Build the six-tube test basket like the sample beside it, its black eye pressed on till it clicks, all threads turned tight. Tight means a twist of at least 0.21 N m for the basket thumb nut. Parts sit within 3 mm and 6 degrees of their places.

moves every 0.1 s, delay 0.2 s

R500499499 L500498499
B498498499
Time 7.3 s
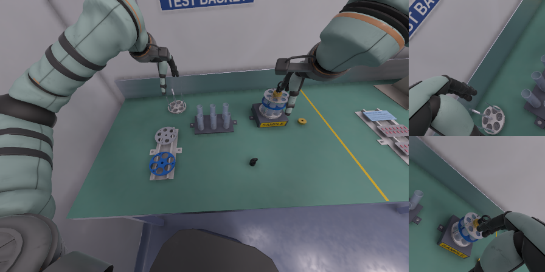C553 R550553322500600500525500597081t513490603i518589604m503590605e602497253 L469554350500600500475500403081t513510603i518411604m503410605e400540302

B491493498
B483485496
R503496494 B475478494
L504495493 B467472493
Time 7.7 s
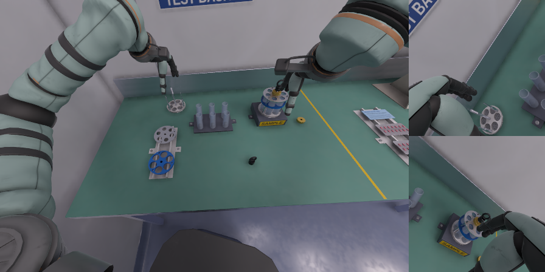C553 R550553321500600499525501597081t513490603i518589604m503590605e603496252 L469554349500600499475499403081t513510603i518411604m503410605e400539301

B460467491
B456462489
B453460489
B451458489
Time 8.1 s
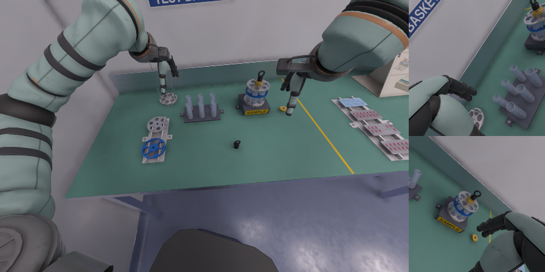C553 R550553321500600500525500597081t513490603i518589604m503590605e601496255 L469554349500600500475500403081t513510603i518411604m503410605e398539304

B450458488
B452459488
B454461489
B458465491
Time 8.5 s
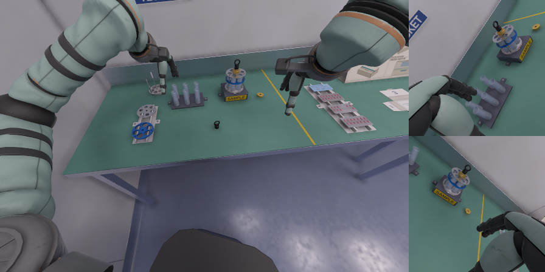C553 R550553321500600500525500597081t513490603i518589604m503590605e600497256 L469554350500600500475500403081t513510603i518411604m503410605e397540305

B464470492
B471475493
B479482495
B487489497
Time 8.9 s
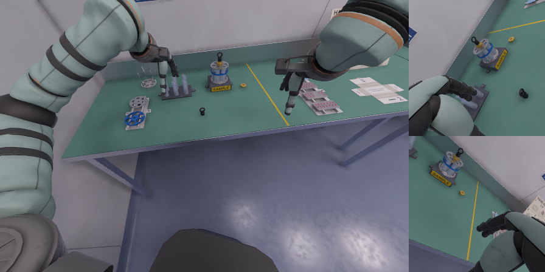C553 R550553322500600500525500597081t513490603i518589604m503590605e601497256 L469553350500600500475500403081t513510603i518411604m503410605e398540305

hold
hold
L496501501m500501500 B500500500
L491503501500499500500t500494501i500506501m500506500
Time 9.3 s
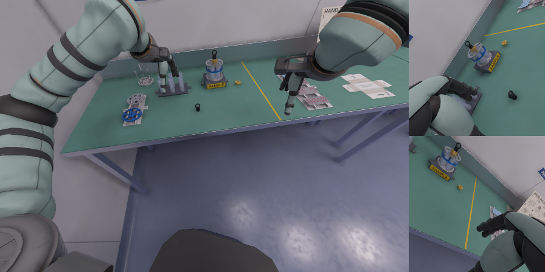C553 R550553322500600500525500597081t513490603i518589604m503590605e602497254 L469554351500600500475500403081t513510603i518411604m503410605e399540303

L484505501501498500500t500489501i500511501m500512500
L473513504501496500500t500488501i500513501m500512500
L462521510501495500500t500488500i500511500m500512500
L456524513501494500500t500496500i500502500m500501500
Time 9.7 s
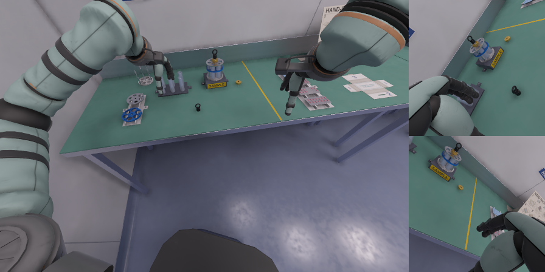C553 R550553321500600500525500597081t513490603i518589604m503590605e602497253 L464557352500600500477500403071t513502605i518420606m503419605e397541300

L454525513501494500500t501478498i500513499m500507499e479513478
L454525513501494500500t500496500i500503500m500504500
L454525512501494500500i500502500m500505500
L455524512501494501500i500498500
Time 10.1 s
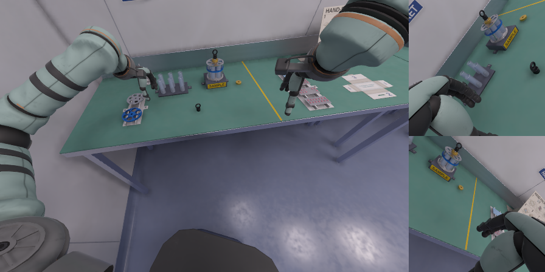C553 R550553322500600500525500597081t513490603i518589604m503590605e603497253 L445568358501600501486501401045t513487604i518431605m504427605e386546290

L455524513501494501500
L455525513502494500500t500501500
L455525512502494500500
L458524511501494501500
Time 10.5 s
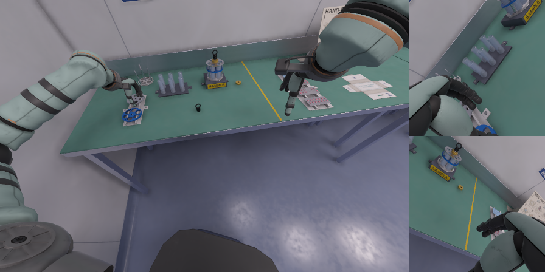C553 R550553322500600500525500597081t513490603i518589604m503590605e603497253 L424580364501600502495502400048t513491605i518431605m504430605e379549281

L464523510501494501500
L477520506
L491515502
L498507500
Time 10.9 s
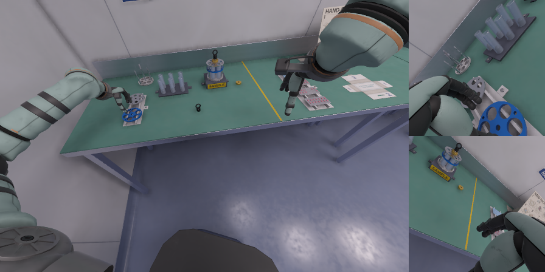C553 R550553322500600500525500597081t513490603i518589604m503590605e603497253 L407591369500600504503504400048t513491605i518431605m504430605e377552277

hold
L501498498
L501498498
hold
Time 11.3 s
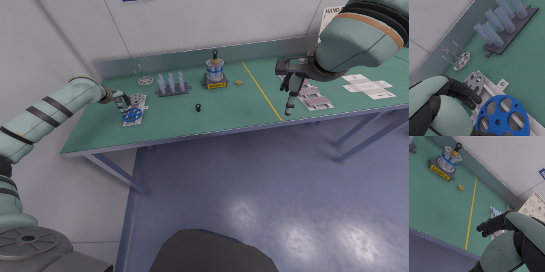C553 R550553322500600500525500597081t513490603i518589604m503590605e603497253 L405595370500600504503504400048t513491605i518431605m504430605e377555276

hold
L501497498
L502496498
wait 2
L500498498m500495500
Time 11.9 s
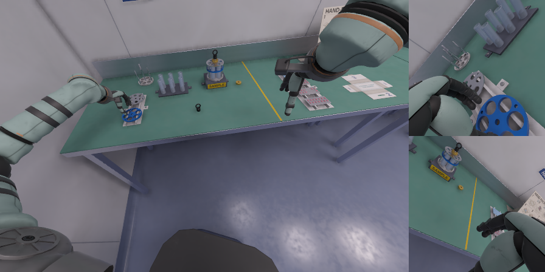C553 R550553322500600500525500597081t513490603i518589604m503590605e603497253 L405594370500600504504504400048t513491605i518431605m504430605e377554276

Lm500482500
Lm500473498
Lm500474496
Lm500480495
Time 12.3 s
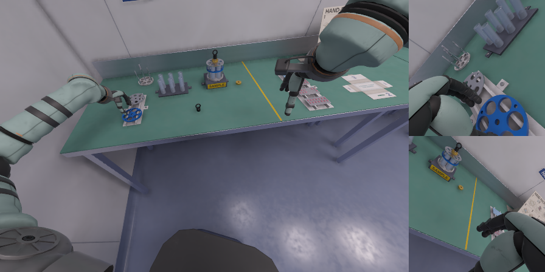C553 R550553322500600500525500597081t513490603i518589604m503590605e603497253 L405594370500600504503504400054t513491605i518431605m503419606e377554276

Lm500486496
Lm500490497
hold
hold
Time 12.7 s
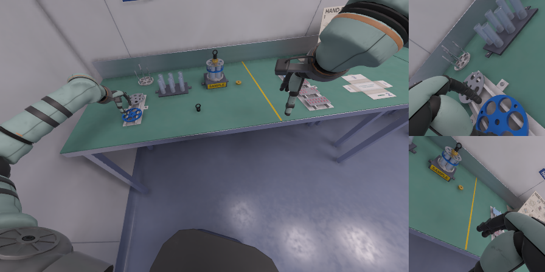C553 R550553322500600500525500597081t513490603i518589604m503590605e603497253 L405594370500600504503504400067t513491605i518431605m503393601e377554276

L500504500
L499510502
L499513502500499500500
L499512502
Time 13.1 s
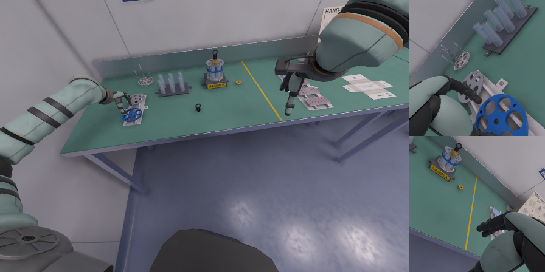C553 R550553322500600500525500597081t513490603i518589604m503590605e603497253 L405596370500600504503504400068t513491605i518431605m503389599e377555276

L500510501
L500508500
L500508499
L500507498
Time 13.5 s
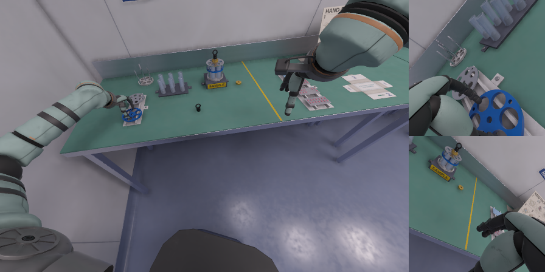C553 R550553322500600500525500597081t513490603i518589604m503590605e603497253 L405602371500600504504504400068t513491605i518431605m503389599e378559277

hold
hold
hold
hold
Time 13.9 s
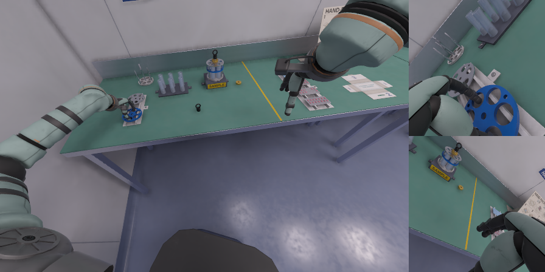C553 R550553322500600500525500597081t513490603i518589604m503590605e603497253 L405605371500600504504504400068t513491605i518431605m503389599e378560277

L501498499t501491500i500505500
hold
Lt501492500
Lt501494500i500504500
Li500504500
Li500504500
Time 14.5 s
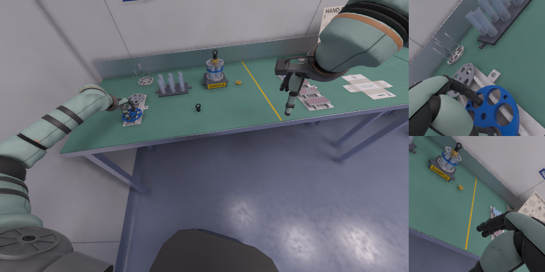C553 R550553322500600500525500597081t513490603i518589604m503590605e603497253 L405605371500600504504504400058t514483605i518435605m503389599e378561277

Lt500497500i500504500
Li500505500
Lt501497500
hold
Lt501497499i500503499
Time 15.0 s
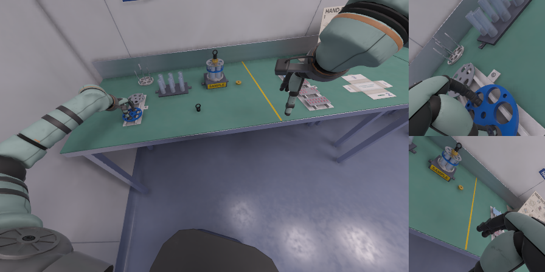C553 R550553322500600500525500597081t513490603i518589604m503590605e603497253 L405605371500600504504504400055t514481605i518438606m503389599e378560277

hold
L500497499
L500491499
L501484499
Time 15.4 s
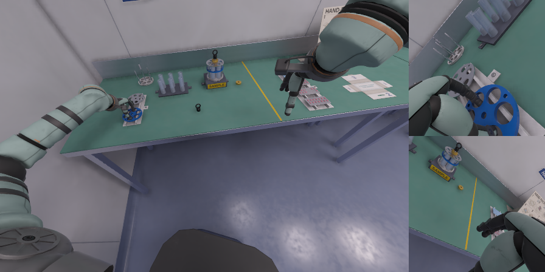C553 R550553322500600500525500597081t513490603i518589604m503590605e603497253 L405605371500600504504504400055t515481605i518439606m503389599e378560277

L501473498
L501463498
L501453499e500483505
L500446499
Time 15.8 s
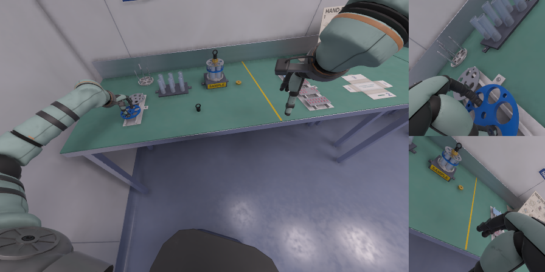C553 R550553322500600500525500597081t513490603i518589604m503590605e603497253 L405598371500600504504504400055t515481605i518439605m503389599e378557277

L500443499
L501443499
L501446498
L500450498
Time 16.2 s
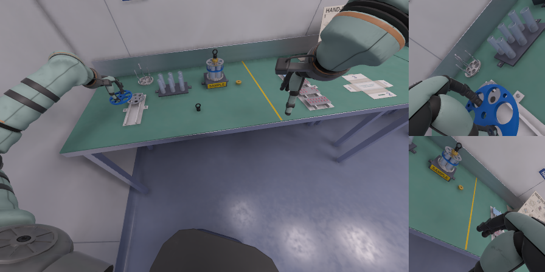C553 R550553322500600500525500597081t513490603i518589604m503590605e603497253 L405576371500600504504504400055t515481605i518439605m503389599e377547278

L500462498
L501475499
L501487499
hold
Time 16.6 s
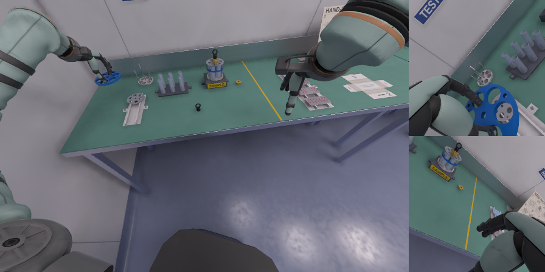C553 R550553322500600500525500597081t513490603i518589604m503590605e603497253 L404556371500600504504504400055t515481605i518439605m503389599e379539281

hold
hold
B505503499
B515508498
B526514496
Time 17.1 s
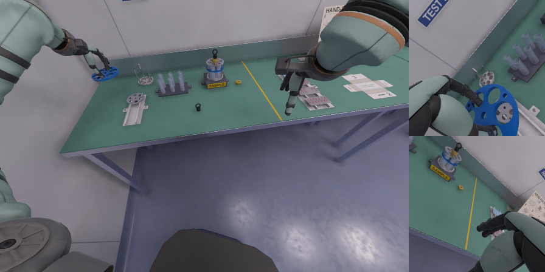C553 R550553322500600500525500597081t513490603i518589604m503590605e603497253 L405553371500600504504504400055t515481605i518439605m503389599e380538282

B535520495
B543524494
B549527493
B553530492
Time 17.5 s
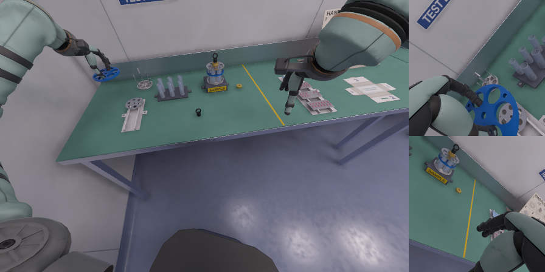C553 R550553323500600500525500597081t513490603i518589604m503590605e602497255 L405553372500600504504504400055t515481605i518439605m503389599e380539284

B555531491
B556531491
B554530492
B549527493
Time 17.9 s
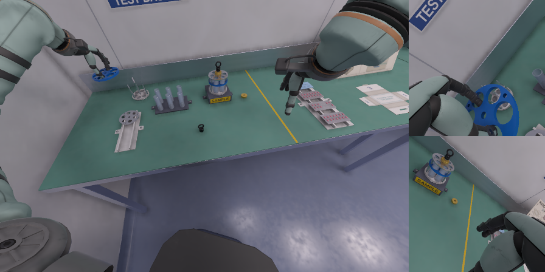C553 R550553322500600500525500597081t513490603i518589604m503590605e603497253 L405553371500600504504504400055t515481605i518439605m503389599e380538282

B543524494
B536520495
B527515496
B517510497
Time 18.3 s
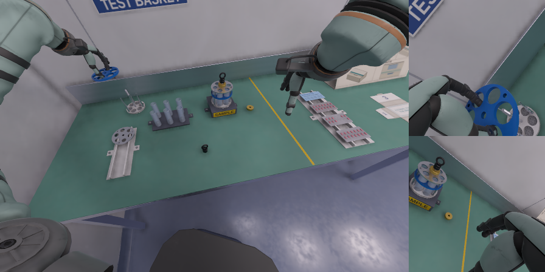C553 R550553321500600499525501597081t513490603i518589604m503590605e603496251 L405554371500600504504504400055t515481605i518439605m503389599e380537280

hold
hold
hold
hold
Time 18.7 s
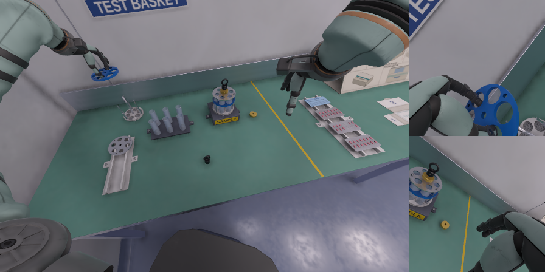C553 R550553321500600499525501597081t513490603i518589604m503590605e603496250 L405554370500600504504504400055t515481605i518439605m503389599e380537280

hold
hold
hold
hold
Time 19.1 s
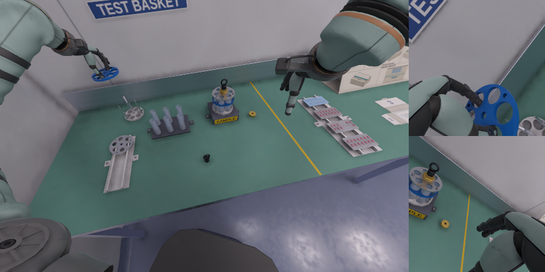C553 R550553322500600500525500597081t513490603i518589604m503590605e603497253 L405553371500600504504504400055t515481605i518439605m503389599e380538283

hold
hold
L500506501
L499515503
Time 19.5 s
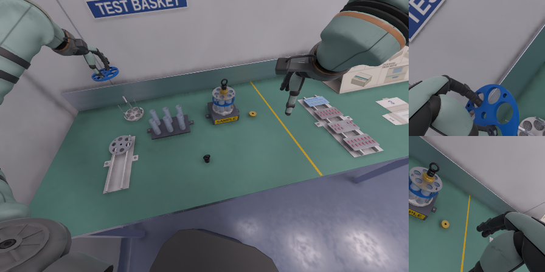C553 R550553322500600500525500597081t513490603i518589604m503590605e603497253 L405553371500600504504504400055t515481605i518439605m503389599e380538282

L498525504
L497532506
L497534506
L498533506
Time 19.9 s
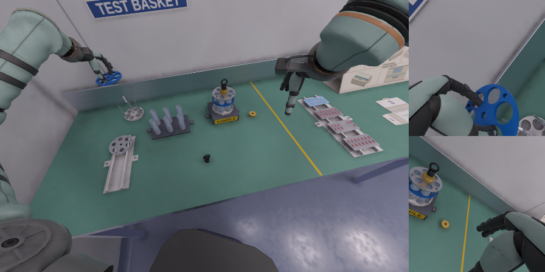C553 R550553322500600500525500597081t513490603i518589604m503590605e603497253 L404560373500600504504504400055t515481605i518439605m503389599e380541282

L499525503501499501500
L499515500
L500505499
hold
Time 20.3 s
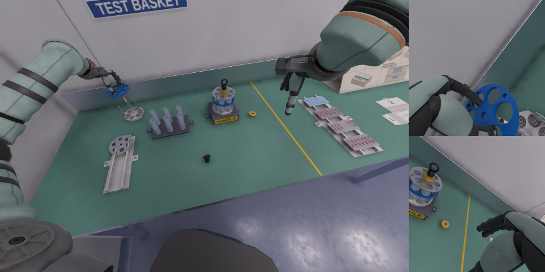C553 R550553322500600500525500597081t513490603i518589604m503590605e603497252 L403575376499600504505504400055t515481605i518439605m503389599e380548282

L501498499
hold
L501499498
L503501497
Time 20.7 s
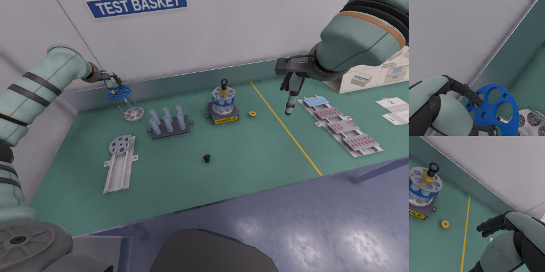C553 R550553322500600500525500597081t513490603i518589604m503590605e603497253 L403577376499600505505505400055t515481605i518439605m503389599e380548282

L506504496500501501500
L506506496
L504507496
L503507497
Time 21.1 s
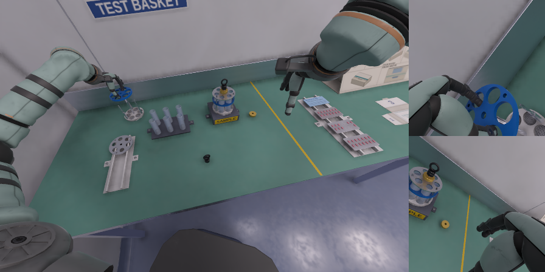C553 R550553322500600500525500597081t513490603i518589604m503590605e603497253 L404579375498600505504505400055t515481605i518439605m503389599e380549281

L501508498
L500509499
L501510499
L501510498
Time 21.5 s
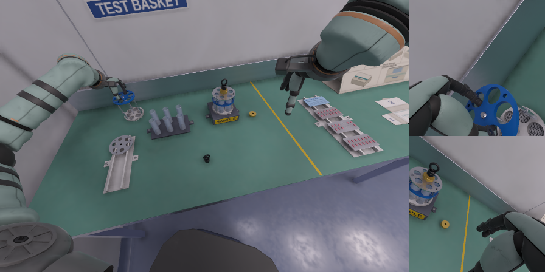C553 R550553322500600500525500597081t513490603i518589604m503590605e603497253 L405583375498600504504505400055t515481605i518439605m503389599e379551281

L501511498
L501511499
L500511499
L500510499
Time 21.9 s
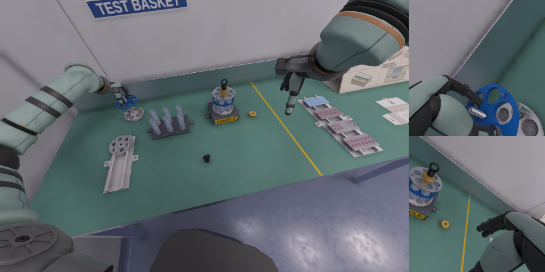C553 R550553322500600500525500597081t513490603i518589604m503590605e603497253 L405589375498600504504504400055t515481605i518439605m503389599e379553280

L501509498
L501508498
L501506499
L500502499
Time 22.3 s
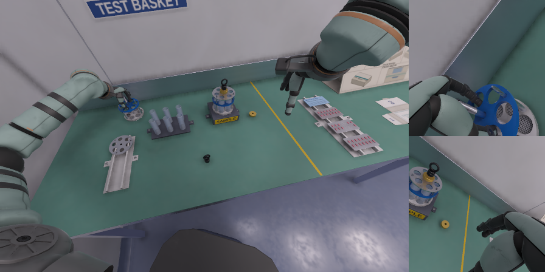C553 R550553322500600500525500597081t513490603i518589604m503590605e603497253 L405594375498600504504504400055t515481605i518439605m503389599e380556280

hold
hold
Lt499500500i500495500
Lt499500500i500494500
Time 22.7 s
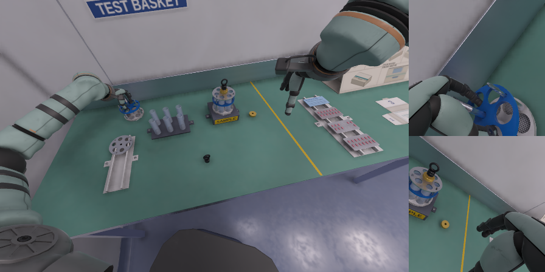C553 R550553322500600500525500597081t513490603i518589604m503590605e603497253 L405596375498600504504505400055t515481605i518439605m503389599e380557280

Lt501500500i499494500
Lt501500500i500494500
Li500494500
Li500494500
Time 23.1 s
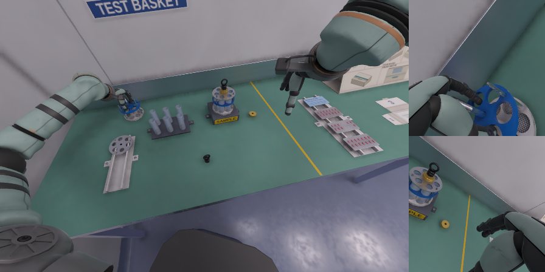C553 R550553322500600500525500597081t513490603i518589604m503590605e603497253 L405596375498600504504505400058t515482605i518433605m503389599e380557280

Li500495500
Li500496500
hold
Li500498500
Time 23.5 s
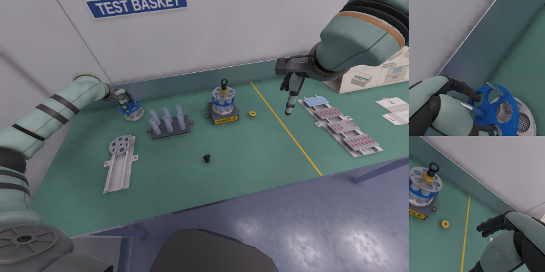C553 R550553322500600500525500597081t513490603i518589604m503590605e603497253 L405596375498600504504505400062t515482605i518425606m503389599e380557280

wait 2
L501494496
L501489495
L501481496
L501473497
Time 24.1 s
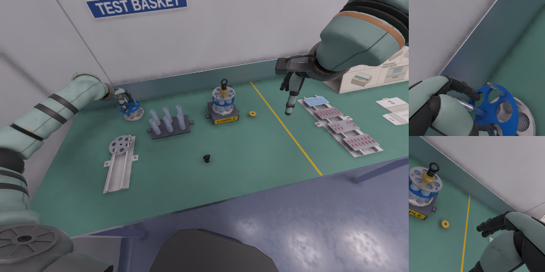C553 R550553322500600500525500597081t513490603i518589604m503590605e603497253 L405595374498600504504505400063t515481605i518423606m503389599e379556280

L500468498
L501468499i500499500
L501474499
L500481498
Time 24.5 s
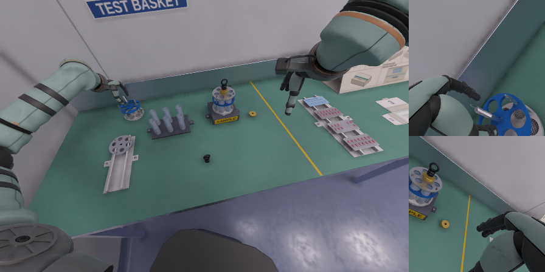C553 R550553322500600500525500597081t513490603i518589604m503590605e603497253 L405583374498600505504505400063t515481605i518423606m503389599e379551280

L500489498
hold
hold
hold
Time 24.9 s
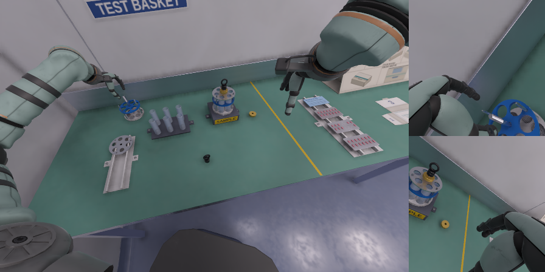C553 R550553322500600500525500597081t513490603i518589604m503590605e603497253 L405577374498600505504505400063t515481605i518423606m503389599e379548280

L505494496500502500500t497503500i500504500m500527506
L512490493499505500500i500510500m500532506
L521491488499510500500t498503500i500511500m500527504
L529495483499514500500i500510500m500512500
L534499480499516500500i500504500m500510500
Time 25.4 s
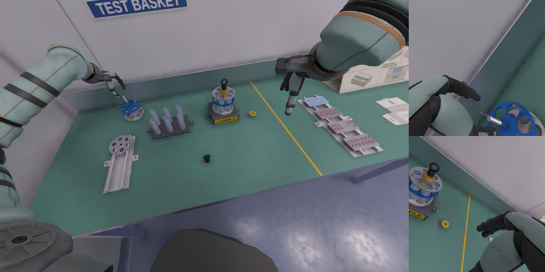C553 R550553322500600500525500597081t513490603i518589604m503590605e603497253 L407575372499600504501504400052t513483605i518427606m503411605e379547280

L536501479499517500500i500503500m500512500
L538502479499517499500m500512500e502510502
L538503479499517499500t500498500i500503500m500499500
L538504479499517500500t500493499i500505499m500498500
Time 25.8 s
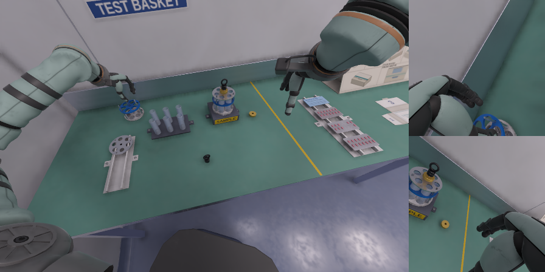C553 R550553322500600500525500597081t513490603i518589604m503590605e603497253 L421575365499600503477503403041t513485605i518435606m503428605e378546279

L537504479499518500500t500501500i500501500m500502500
L537504479499518499500t500502500i500499500m500507500
L537504479499517500500
L535504480499516500500
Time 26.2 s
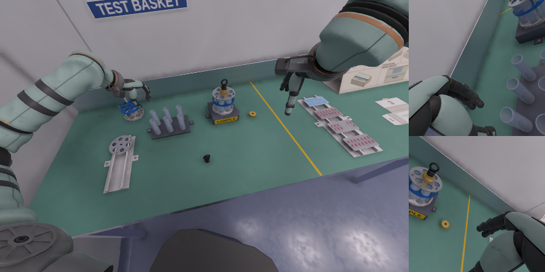C553 R550553322500600500525500597081t513490603i518589604m503590605e603497253 L437578356499600502453501412034t513481604i518439605m503431606e379550281

L531503483499514500500i500499500
L522504487499510499500
L513505492499506499500
L506503496
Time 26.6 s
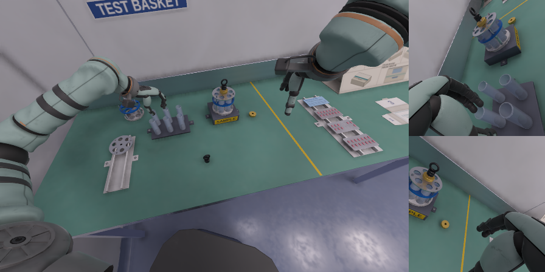C553 R550553322500600500525500597081t513490603i518589604m503590605e603497253 L452580348499600501433500426035t513484605i518437605m503436606e382554284

hold
hold
hold
hold
